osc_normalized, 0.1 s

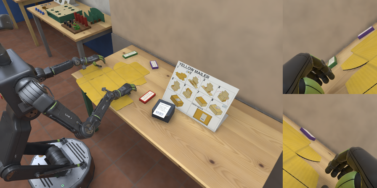R 626 -237 822, 61 0 -79, 79 2 61, 24, tips 15 31 123, 21 70 126, 4 70 125, -12 71 122, -28 73 109. L 681 185 831, 60 -17 -78, -75 21 -63, 31, tips 15 -24 124, 21 -70 125, 4 -70 125, -12 -71 122, -27 -73 110. Base. Camera -72 -1050 1808, 51 51 -69, 71 -71 0

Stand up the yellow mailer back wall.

[0.000, 0.000, 0.000, 0.000, 0.000, 0.000, 0.19, 0.000, -0.007, 0.006, 0.000, 0.000, 0.000, 0.000, 0.000, 0.000, 0.000, 0.000, 0.000, 0.000, 0.000, 0.000, 0.000, 0.000, 0.000, 0.000, 0.000, 0.000, 0.36, 0.000, 0.000, 0.000, 0.000, 0.000, 0.000, 0.000, 0.000, 0.000, 0.000, 0.000, 0.000, 0.000, 0.000, 0.000, 0.000, 0.000, 0.000]
